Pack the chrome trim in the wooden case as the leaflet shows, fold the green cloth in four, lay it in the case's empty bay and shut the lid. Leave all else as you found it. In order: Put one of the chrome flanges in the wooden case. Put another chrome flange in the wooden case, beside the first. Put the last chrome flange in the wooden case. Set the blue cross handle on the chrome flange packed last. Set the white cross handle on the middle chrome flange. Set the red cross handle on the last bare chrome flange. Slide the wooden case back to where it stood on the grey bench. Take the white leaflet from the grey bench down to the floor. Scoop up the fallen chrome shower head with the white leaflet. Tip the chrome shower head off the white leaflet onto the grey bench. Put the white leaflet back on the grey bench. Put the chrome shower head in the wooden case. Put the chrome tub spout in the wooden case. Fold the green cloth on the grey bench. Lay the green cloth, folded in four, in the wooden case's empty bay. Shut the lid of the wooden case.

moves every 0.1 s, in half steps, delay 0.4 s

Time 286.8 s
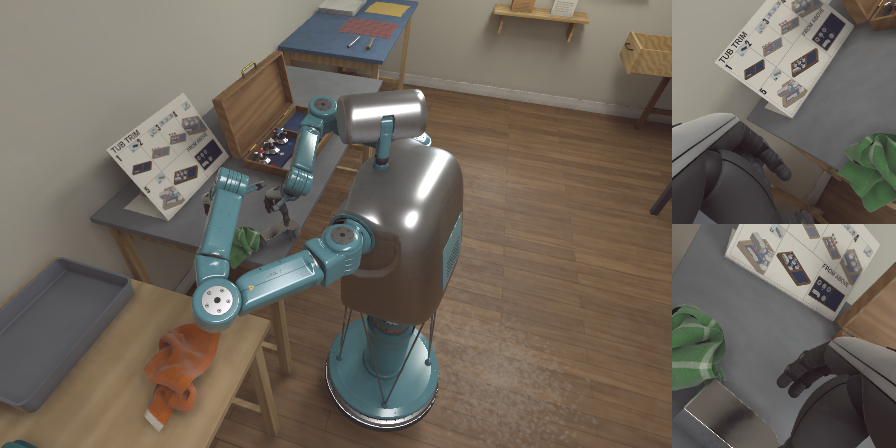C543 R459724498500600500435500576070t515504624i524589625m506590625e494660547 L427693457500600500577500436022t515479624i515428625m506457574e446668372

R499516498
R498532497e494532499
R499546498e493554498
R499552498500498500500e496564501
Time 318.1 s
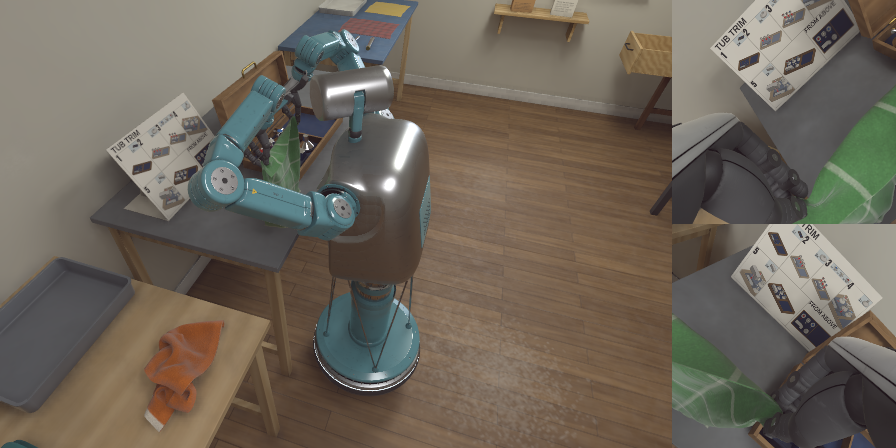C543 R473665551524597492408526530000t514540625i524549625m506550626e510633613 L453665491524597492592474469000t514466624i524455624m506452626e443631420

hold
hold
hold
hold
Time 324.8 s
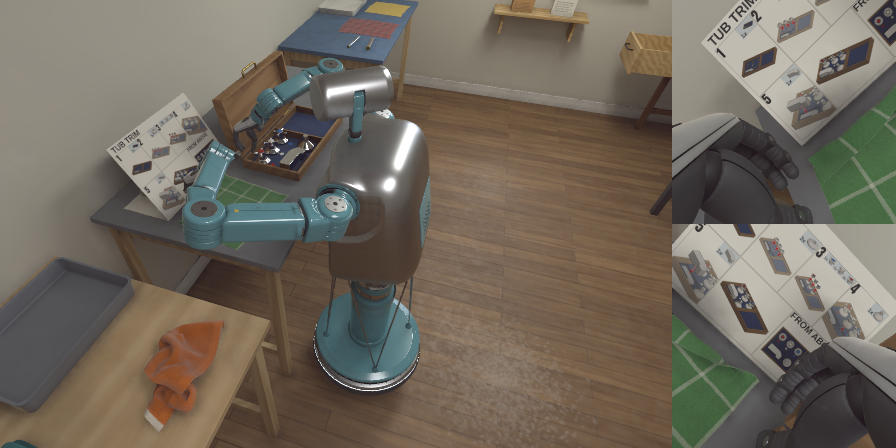C543 R424710574500600500405500532026t515526624i523568625m506568625e499660618 L400710502500600500595500468026t515474625i524432625m507432625e430660421

R502588466500514500500 L479590508501516502500
R503578478500508500500 L486578505
R501568492 L494566502
R502552499 L500548500
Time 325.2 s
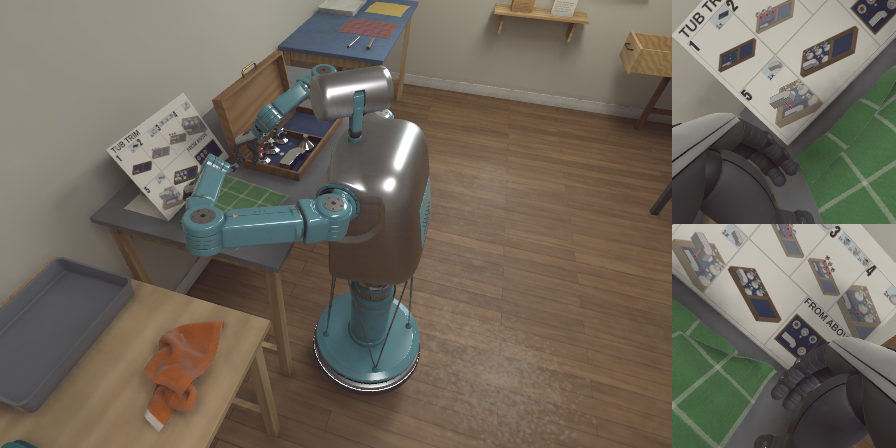C543 R424725567500600500409500542035t515522624i523572625m506572625e491667613 L396725504501600500591499458036t515479625i524428625m507428625e429668421

R500536500 L500534500
R500520500500500500500 L500520500
R500514500 L500512500
L500506500
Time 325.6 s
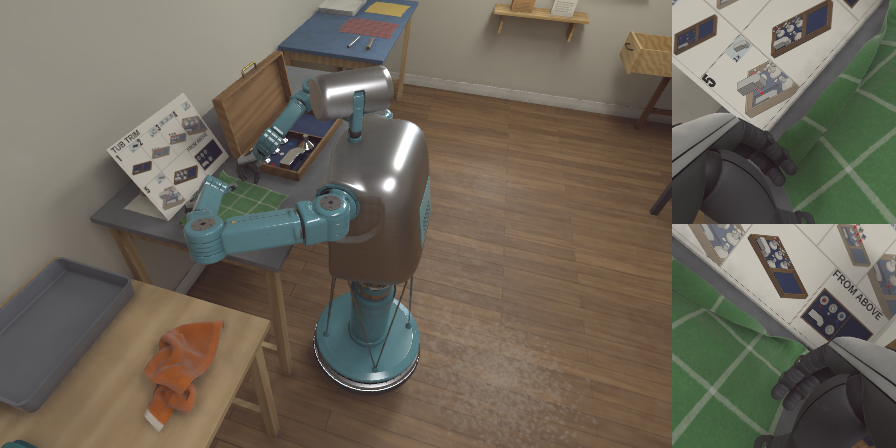C543 R425741563500600500412500547036t515522624i523572625m506572625e487675610 L393741504500600500588500453036t515479625i524427625m507428625e429676423

hold
L500506500
Rm500500501
hold
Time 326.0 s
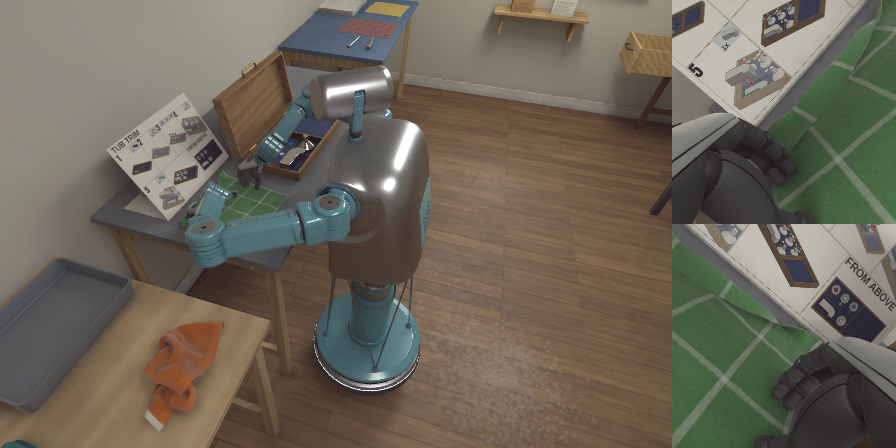C543 R425745563500600500412500547036t515522624i523572625m506572625e487677610 L393744505500600500588500453036t515479625i524427625m507428625e429678423

Rt501504500i500496500m500496500 Lt501493499i500504500m500505500
Rm500495500 Lt501493500
Ri500496500 Li500504500
Rt500504500i500496500m500496500 Lt500496500i500504500m500504500
Ri500496500m500496500 Lt500495500i500504500m500504500
Rt500504500i500496500m500496500 Lt500495500i500504500m500504500
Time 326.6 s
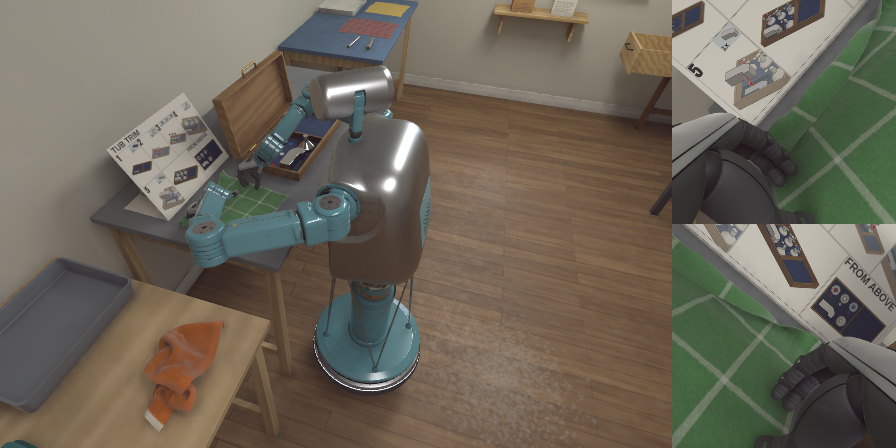C543 R425745563500600500412500547031t515523624i523570625m506569625e487677610 L393745505500600500588500453029t515475624i524430625m507431625e429678423

Rt500504500i500496500m500496500 Lt500494500i500505500m500504500
Rt500504500i500496500m500496500 Lt501494499i500505500m500504500
Rt500504500i500496500m500496500 Lt501493499i500505500m500505500
R500506503t500505500i500496500m500496500 Li500505500m500505500
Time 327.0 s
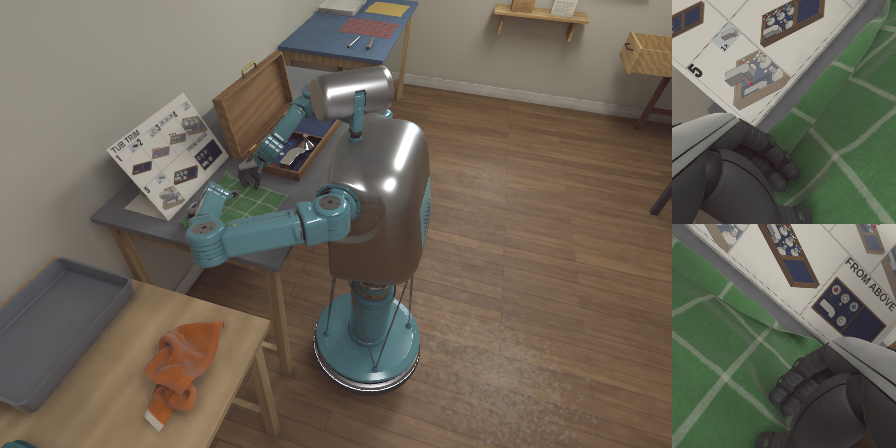C543 R425745563500600500412500547024t515526624i523565625m506564625e487677610 L394744505500600500588500453022t515472625i524435625m507436625e429678423

Rt500505500i500496500m500496500 Lt500496500i500505500m500505500
Rt500505500i500495500m500496500 Lt500497500i500505500m500505500
Rt500506500i500495500m500496500 Lt500496500i500505500m500505500
Rt500506500i500495500m500496500 Lt500496500i500506500m500505500
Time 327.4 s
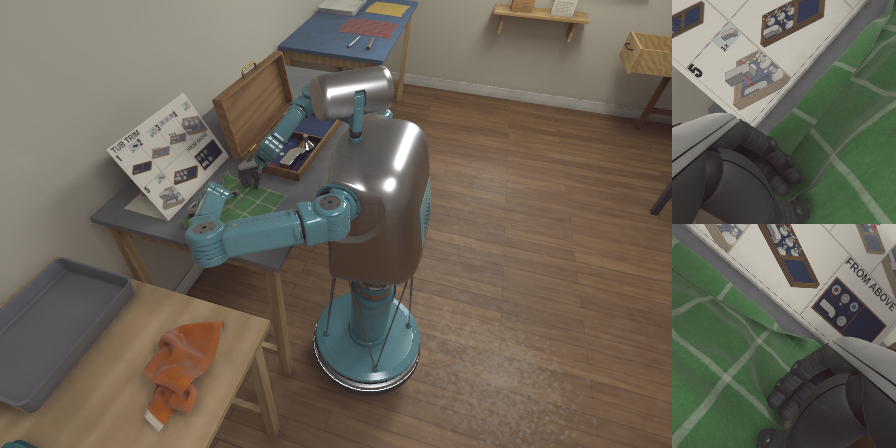C543 R425745563500600500412500547016t515529624i524560625m506559625e487677610 L393745505500600500588500453010t515466624i524440625m507441625e429678423

Rt500506500i500495500m500496500 Lt500496500i500506500m500505500
Rt501507500i500494500m500496501 Lt500495500i499506499m500505500
Rt501507499i500494499m500495500 Lt500493499i499506498m500506499
Rt501503499i500494498m500495500 Lt500494498m499503499
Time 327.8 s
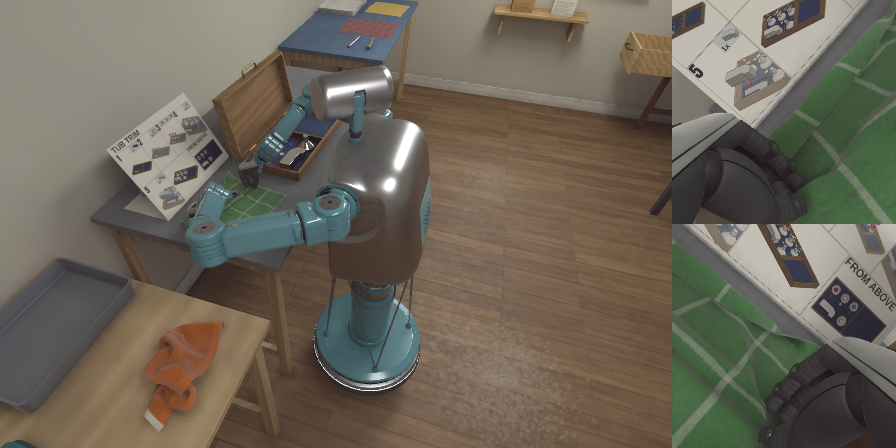C543 R425744563500600500412500547007t515533625i524555626m506555625e487677610 L393744505499600501588501453002t515463625i524446626m507447625e429678423

Rt501507498i499496499m500498499 Lt501488496i498507497m499505497
Rt501513496i498495498m500496497 Lt502483494i497509497m499507496
Rt501518494i497493497m499495496 Lt502482494
Rt502518494m499494496 Lm499507497
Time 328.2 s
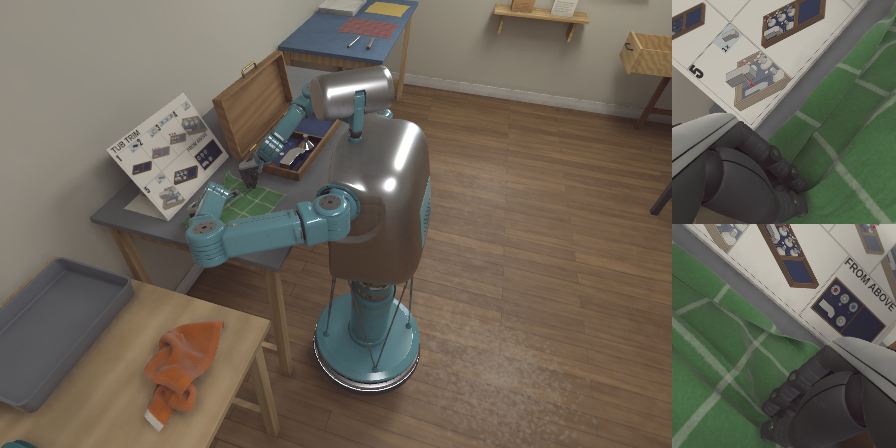C543 R425744563500600500412500547000t515535625i525550625m506550626e487677610 L393744505500600500588501453000t515464625i525450626m507449626e429678423

hold
hold
R503496500e499490498 L502496496
R507478500e501480502 L508474494
R512450496e506470505 L515442494e504464485
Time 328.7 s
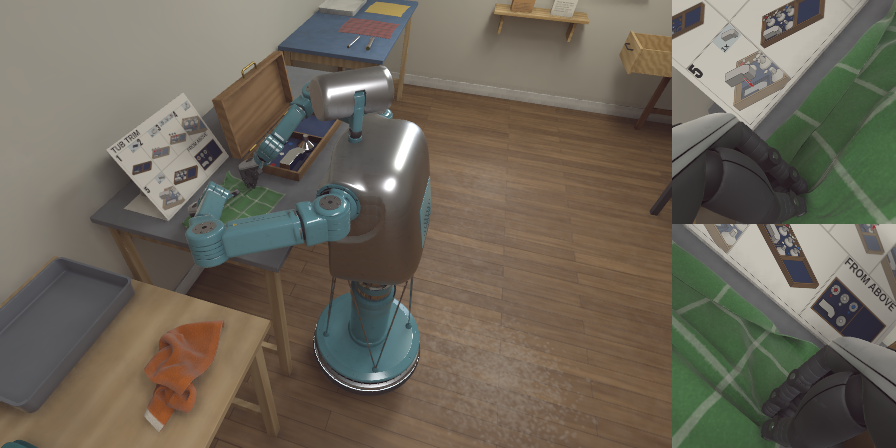C543 R425744563500600500412500547000t515537625i524550626m506551625e487677610 L394744505500600500588500453000t514463625i525451625m507450625e429678423

R521426494e512460509 L526414491e506450478
R530414493499500498500i498492497e514452512 L540406487500498497500e511446474
R539416488498496494500e518454514 L556414481497496492500
R548420484498494491500e520454513 L570424477494492489500
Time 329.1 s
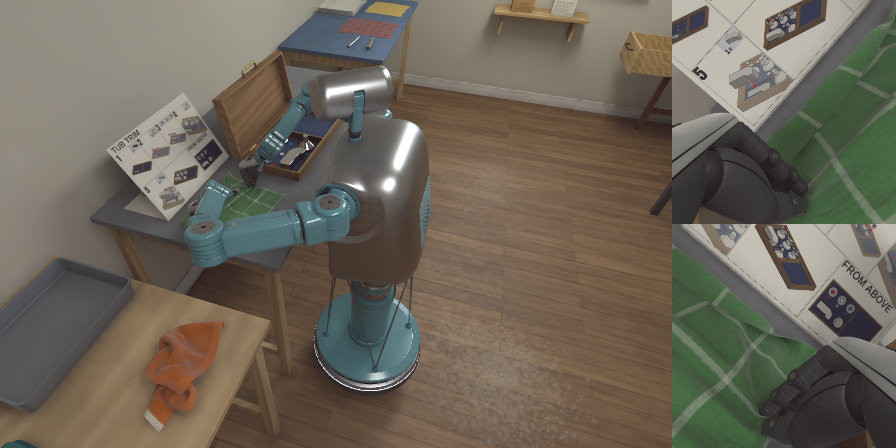C543 R426740563500600500412500547000t516538625i524551626m506550625e487673611 L395739504500600500588500453000t514463625i524452625m507450625e429674421

R558428481496490488500e522456509 L581434474493490488500
R564432479495488486500 L584438472495490486500
R568436477494488485500 L587440472495490486500
R566436478494488485500 L587442472495490486500
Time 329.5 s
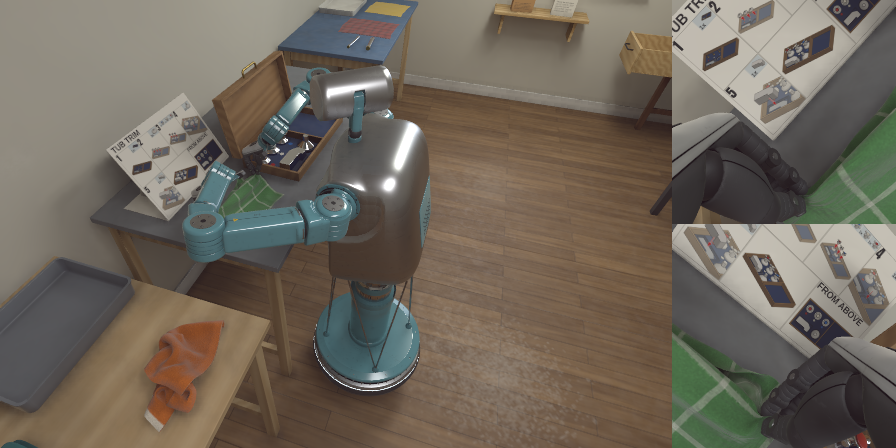C543 R434722560503600499411503545000t516539625i525550626m506550625e491664613 L406721500504600499590496456000t514463625i524452625m507450625e431664416

R564436479495488486500 L585442473492490486500
R558444481496490488500 L576448475493490488500
R546458485497494490500 L563458480494492489500
R527474489497496492500 L540472487497494492500
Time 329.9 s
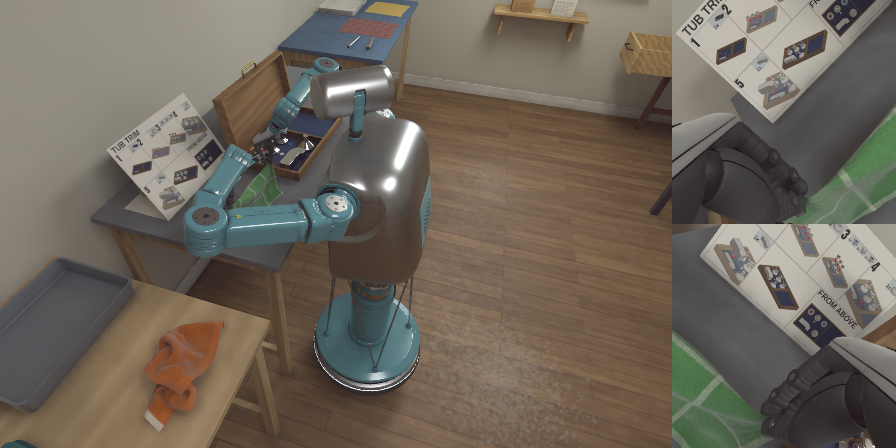C543 R448708556513599495408513537000t516539625i525550626m506550625e496656616 L424708494512599497592487463000t514462625i524452625m507450626e434656413

R512488496 L518488494e506484501
hold
hold
hold
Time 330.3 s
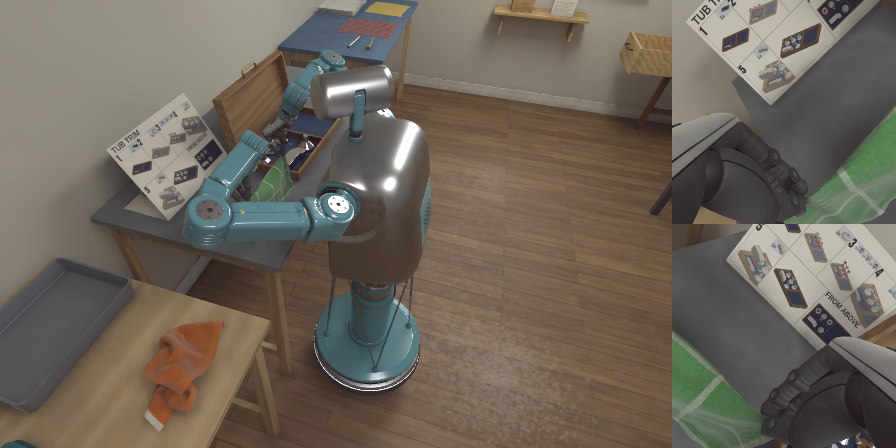C543 R458699552519598494407520531000t516539625i525550626m506550625e499651616 L438699490519598494593480469000t514462625i524452625m507450626e436650413

hold
hold
hold
hold
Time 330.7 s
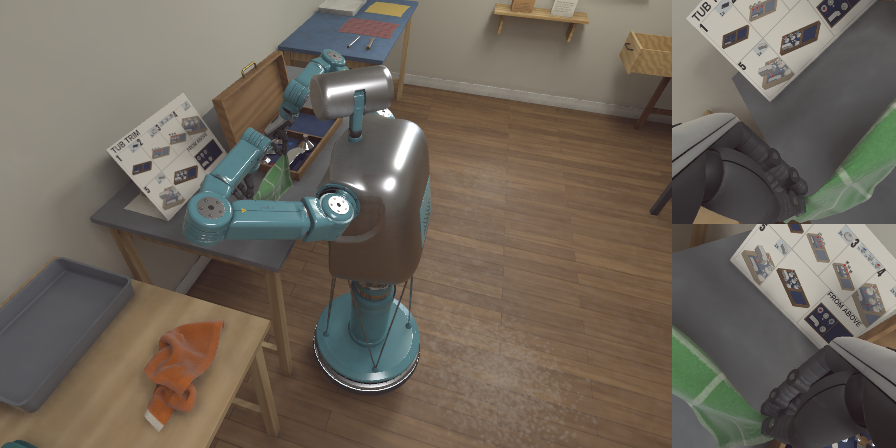C543 R459698552520598494407521531000t516539625i525550626m506550625e499651616 L438698490520598494593479469000t514462625i524452625m507450626e436649413

hold
hold
hold
hold
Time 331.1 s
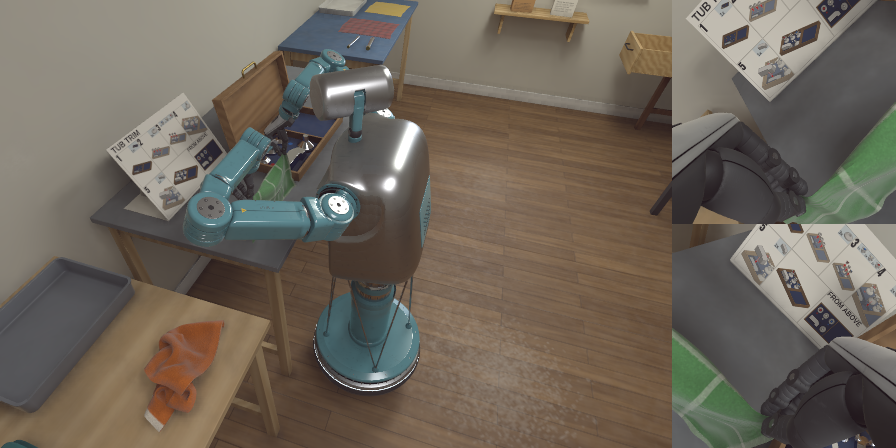C543 R459698552520598493407521531000t516539625i525550626m506550625e499651616 L438698490520598494593479469000t514462625i524452625m507450626e436649413

R491518502 L491518504
R479538506e494516502 L480538507e495510504
R463558511e490526500 L464558512e485532506
R451568515 L452566516e483546510
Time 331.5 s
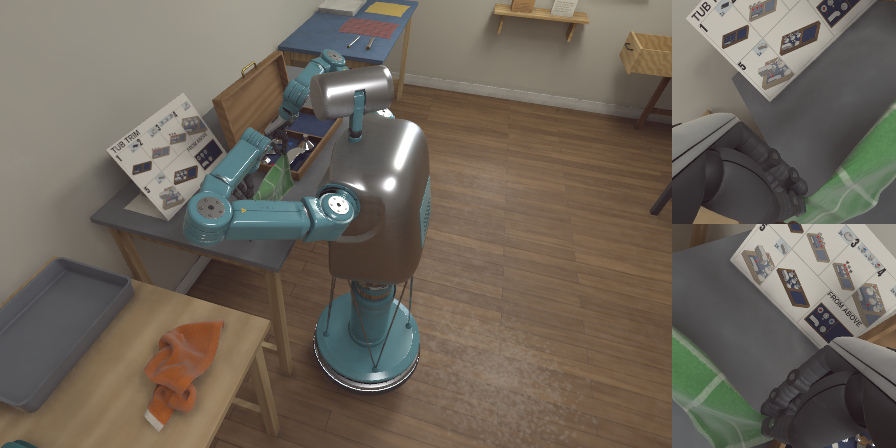C543 R459698552520598493407521531000t516539625i525550626m506550625e499651616 L438698490520598494593479469000t514462625i524452625m507450626e436649413

R440566517500498503500 L440566520e482546513
R431560522 L431560522501500502500e486536515
R428556524501500504500 L428556524501500504500e488528517
R428556524 L430556523
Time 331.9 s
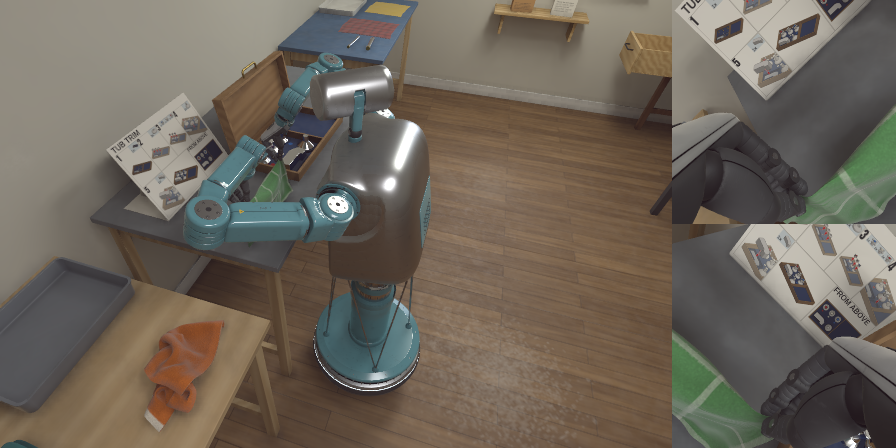C543 R452709554520598494407521531000t516539625i525550626m506550625e497656616 L432709492520598494593479469000t514462625i524452625m507450626e433655415

R428556524501500504500 L428554524502500503500
R428552524501500504500 L427552523504500505500
R434546522501500504500 L433546521
R439540519501500504500 L440542520501500504500
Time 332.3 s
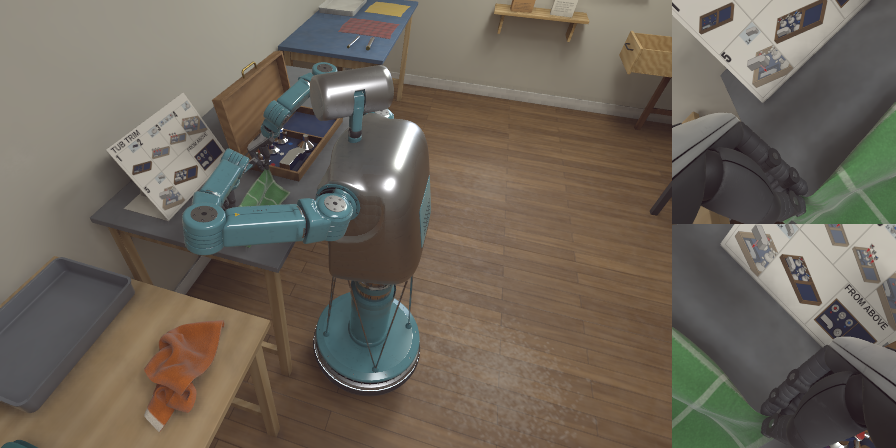C543 R437721559519598494407520530000t516539625i525550626m506550625e493664615 L417721497519598494593480469000t514462625i524452625m507450626e431662419

R442538519501500504500e478516481 L443538521501500504500
R442536519501500504500 L442536519
R442534519 L442534519502500503500e495516529
R446534518501500504500 L446534518502500503500
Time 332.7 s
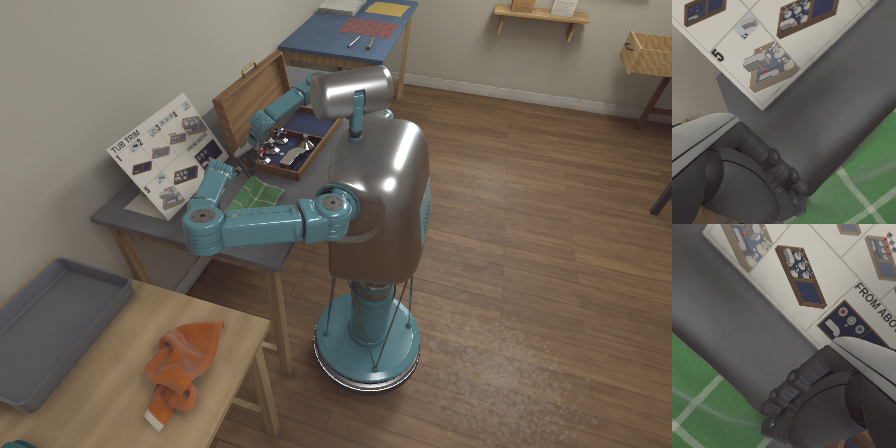C543 R423731564517598495406518530000t516539625i525550626m506550625e489670612 L403731502517598495593482469000t514462625i524452625m507450626e428668424

R455530517 L454528515501500504500
R466522511 L466522511
R482510506 L480510507
R494502502
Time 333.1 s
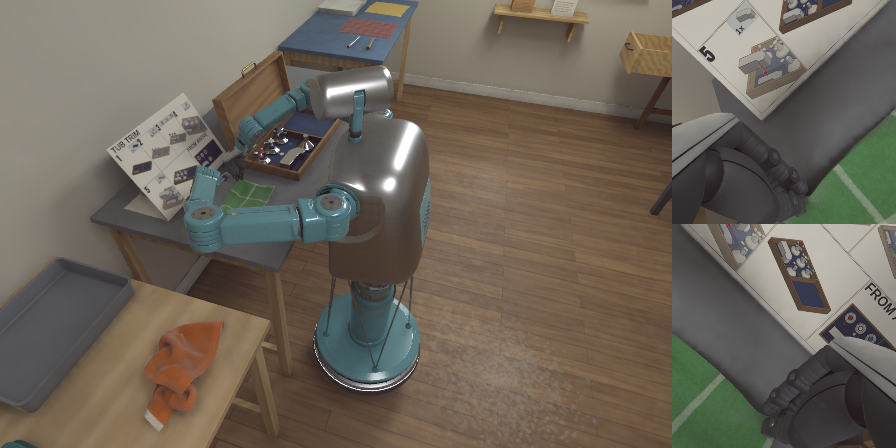C543 R411739568515599495406516530000t516539625i525550626m506550625e484674607 L390739506515599495594484469000t514462625i524452625m507450626e427672431

R500500500501502502500 L500500500501500502500
hold
hold
hold
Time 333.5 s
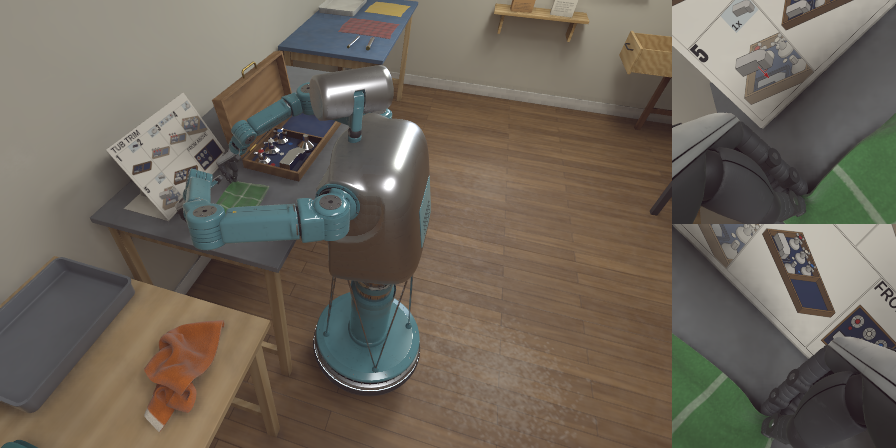C543 R406742569514599495406515530000t516539625i525550626m506550625e482676605 L386742507514599495594485469000t514462625i524452625m507450626e427674434

Rt500513496i498495498m500496498 Lt502486495i498504498m499505497
Rt500503498i499503500m500505500 Lt502496498i500495501m499496499
Rt499492500i500514501m500514501 Lt501507499i501485501m500486500
Rt499487500i500516501m500516501 Lt501511499i500482500m500483500
Rt499487501i500514500m500513501 Li500484499
Rt500493500i499506499m500506500
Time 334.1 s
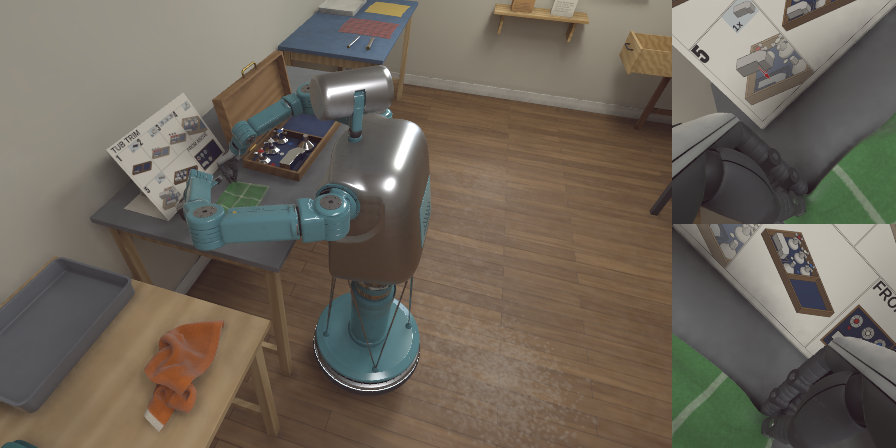C543 R406742569514599496406514531000t516539625i525551626m506550625e482676605 L386742507514599496594486469000t514463625i524452625m507450625e427675434

Li500496500
hold
hold
hold
